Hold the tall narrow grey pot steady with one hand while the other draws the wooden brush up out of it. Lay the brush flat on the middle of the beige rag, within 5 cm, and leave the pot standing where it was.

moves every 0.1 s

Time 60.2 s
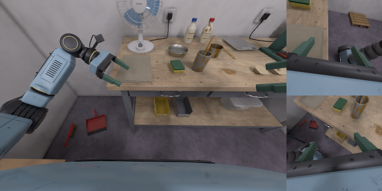C551 R589545306452567557571490570110e633562226 L478568335584551483481498402110e398573286

R503505509502500502500 L513493508500496498495
R504508517502501503500 L525488514501494496500
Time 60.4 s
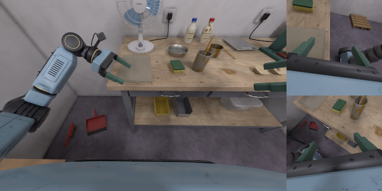C551 R590546309451565559571491570110e632563226 L482566337586550486485498401105e399573287

R505511523503501504500 L535484518501493495493
R506512527503501505500 L542482519501492495500
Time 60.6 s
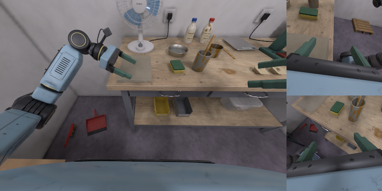C551 R591549314449562560572492569110e632564226 L490562341588546491490500400103e404572290

R506513528503501505500 L545483518501492494497
R506513528504501505500 L546483517501492494500
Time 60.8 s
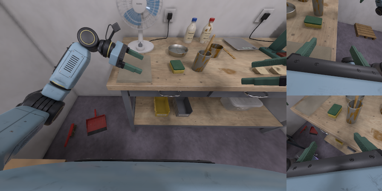C551 R593551321448559562573493568110e632564227 L500559345590543496496501400100e410572294

R505513528504501505500 L547485517501491494497
R505513528504501505500 L548485517501491494500
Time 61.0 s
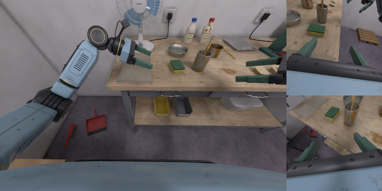C551 R594554327446555564573494568110e632565229 L511555349592539503502501400097e417572297

R505512528504501504500e501497509 L548486516501492495496
R505512528503501505500 L547487515501492495500
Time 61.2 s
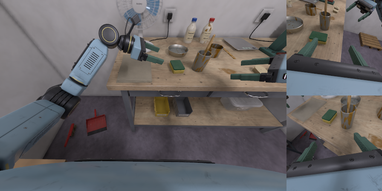C551 R595557333444551565574494567110e632564231 L521552352593535508508501400093e424571299

R504512528503501505500 L547488515501491494497
R503512529504501505500 L547488515501491494500
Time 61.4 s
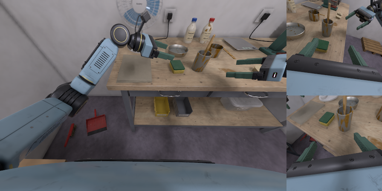C551 R596559339443548567574496567110e632564234 L531550356594531514515501401090e432570301

R503513529504501505500 L548488515502491494497
R501513529504501505500 L548489515502491495500
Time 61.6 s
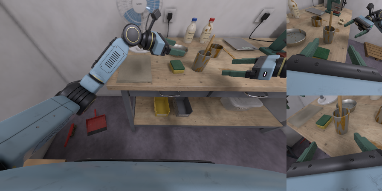C551 R596562346441543568575497566110e631566237 L542547359594527521521502402087e440568302

R500512529503501504500 L548490515501491495497
R498511528503501504500 L547491515501492494500
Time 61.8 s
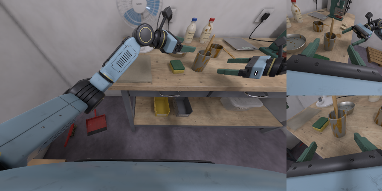C551 R596564350440541569575498566110e629568242 L550545361594524525525502403084e448566303

R497511527504501505500 L545492514501492494497
R495510523504501505500 L538495513501491495500
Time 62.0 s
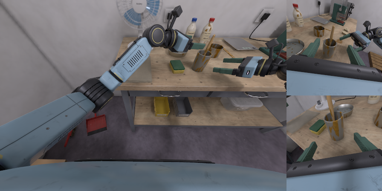C551 R596567356439537570575499566110e626571247 L560543364593520530531501405081e457564302

R494507517503501504500 L530496511501492495500e525491497
R494503511502500503500 L519499508501494496500
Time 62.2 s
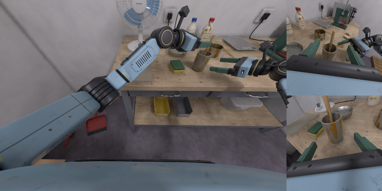C551 R594568361438533572576500565110e624573250 L568542367592515537537500407081e463561302

R495502507501500502500 L511500506501496498500
L505501503500498499500
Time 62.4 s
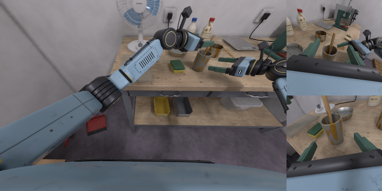C551 R593569362438531572576500565110e623574251 L570542368591514539539500408081e466561301

L502500501
hold
hold
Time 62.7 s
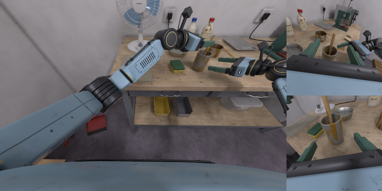C551 R593569362438531572576500565110e623575252 L570542368591514539540500408081e466560301

R496502505 L506502503500499500488
R491503510 L512504506500499499475
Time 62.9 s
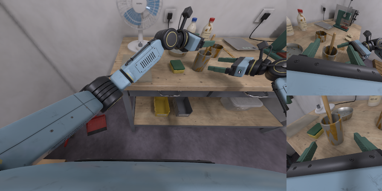C551 R593569363438531572576500565110e622575252 L571542369591514540540500408074e467560301

R486505516 L517505508501499499500
R484506518 L517505508501499499500
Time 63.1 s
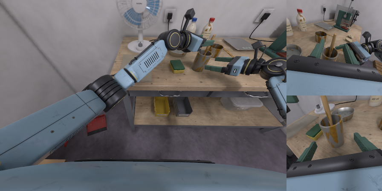C551 R590570366438531572576500565110e621575255 L574544370591513540541500409056e471558300

R489505512 L512502505e507485501
R496502504 Le494485508
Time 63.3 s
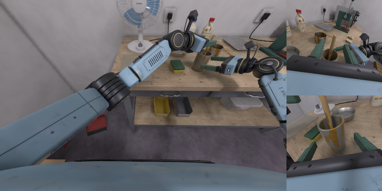C551 R587571369438531572576500565110e619576258 L577544371591512541541500409056e473555300

Le488487509
Le488487508
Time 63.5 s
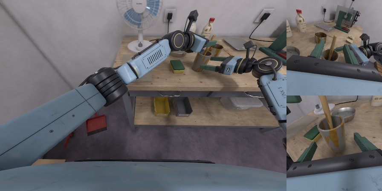C551 R587571369438531572576500565110e619576258 L577544372590512541541500409056e471552302

Le490485508
L500500499500500500500e490483508
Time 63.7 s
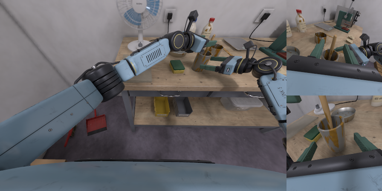C551 R587571369438531572576500565110e619576258 L577544371590512541541500409056e469549304

Le492483507
Le494484505
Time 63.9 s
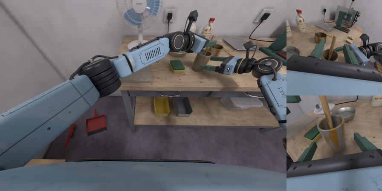C551 R587571369438531572576500565110e619576258 L577544371590512541541500409056e467545305

Le495484504
R500500500 L500500500e497486503
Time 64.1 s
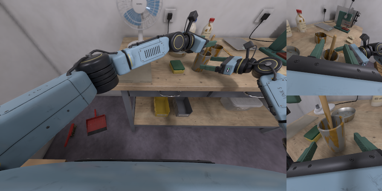C551 R587571369438531572576500565110e619576258 L577545371590512541541500409056e466542306

Le498488502
R496501504 L502500502500500500489
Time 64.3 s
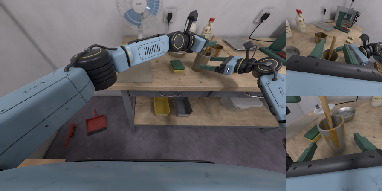C551 R587571369438531572576500565110e619576258 L577544371590512541541500409056e466539307

R489505513 L509502505500499499500
R484508519501500500496 L514504506500499499486
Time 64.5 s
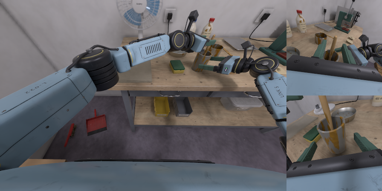C551 R585572372438531572576500565110e617577261 L579544372590511542542500409045e469540305

R484507519 L513504505
R488505513 L508503503
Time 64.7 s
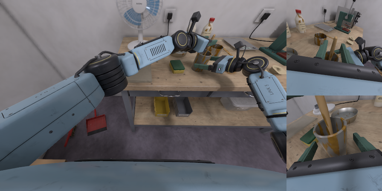C551 R581574376438531572576500565106e614578264 L582545373590511542542500409038e475542302

R493502506 Le507497497
L501501501
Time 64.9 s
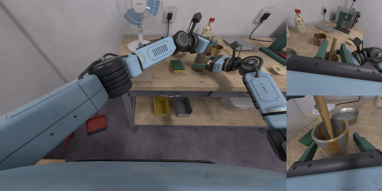C551 R580574378438531572576500565106e613578266 L583546374590511542542500409038e477542301

R500500501 L500500501501499500500
R498501503 L502501500500499500497
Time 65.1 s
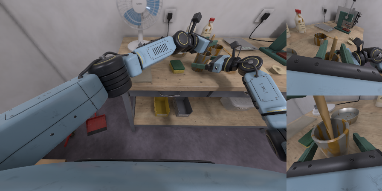C551 R580574378438531572576500565106e613578266 L583546374590511542542500409038e477542302

R497502504 L502501501
hold
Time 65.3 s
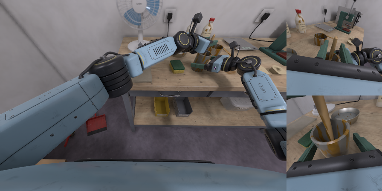C551 R579575378438531572576500565106e612578267 L583546374590511543543500410035e478541301

R499500501
R499500500500500500460
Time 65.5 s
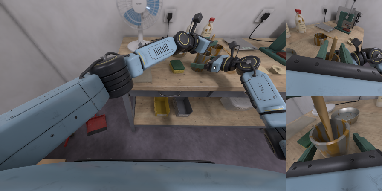C551 R579575379438531572576500565106e612578267 L583546374590511543543500410035e478541301

R500500500500500500460
R501500500500500500460
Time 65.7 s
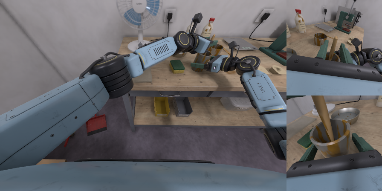C551 R579575379438531572576500565099e612578267 L583546374590511543543500410035e478541301

R501500500500500500460
R500500500500500500460
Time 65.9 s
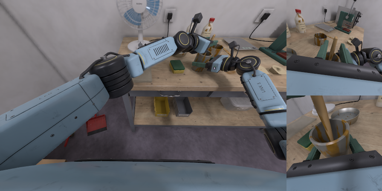C551 R579575379438531572576500565072e612578267 L583546374590511543543500410035e478541301

R499500500500500500490
R499500500500500500490
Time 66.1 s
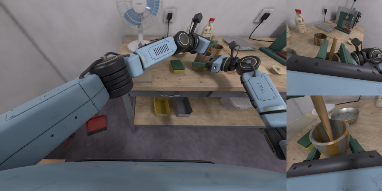C551 R579575379438531572576500565072e612578267 L583546374590511543543500410035e478541301

R499500499500500500490
R498500498
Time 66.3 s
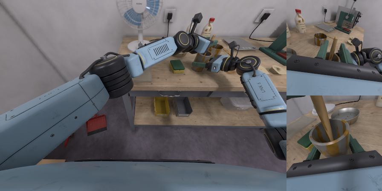C551 R579575379438531572576500565072e612578267 L583546374590511543543500410035e478541301

R497500497
R496500498
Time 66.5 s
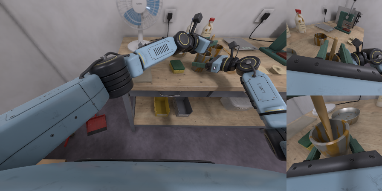C551 R578575378438531572576500565072e612578266 L583546374590511543543500410035e478541301

R497500498
R498500499
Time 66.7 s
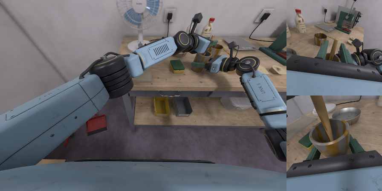C551 R577575378438531572576500565072e612578266 L583546374590511543543500410035e478541301

hold
hold
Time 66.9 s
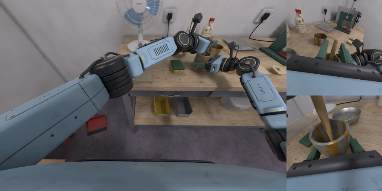C551 R577575378438531572576500565072e612578266 L583546374590511543543500410035e478541301

L500500500500500500465
hold
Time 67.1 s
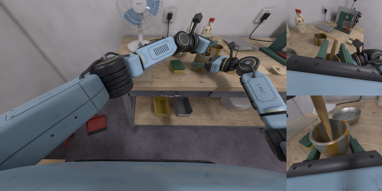C551 R577575378438531572576500565072e612578266 L583546374590511543543500410028e478541301

hold
hold
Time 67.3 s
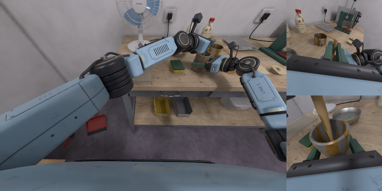C551 R577575378438531572576500565072e612578266 L583546374590511543543500410011e478541301

L500498500
L500492500
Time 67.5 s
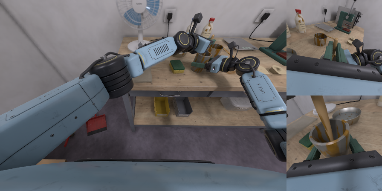C551 R577575378438531572576500565072e612578266 L583546374590511543543500410011e478541301

L499482500e495486504
L498469500500500499500e492475506
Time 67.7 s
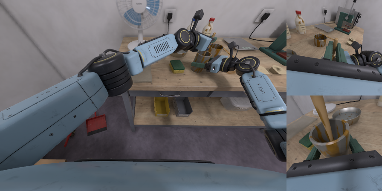C551 R577575378438531572576500565072e612578266 L583542374590511543543500410011e477539302

L497458499e492468507
L497453499e494468503
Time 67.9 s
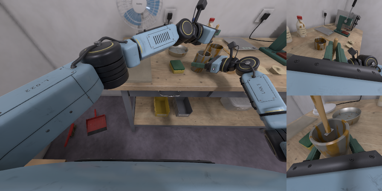C551 R577575378438531572576500565072e612578266 L583534374590510543543500410011e475532303

L497454499
L498463500
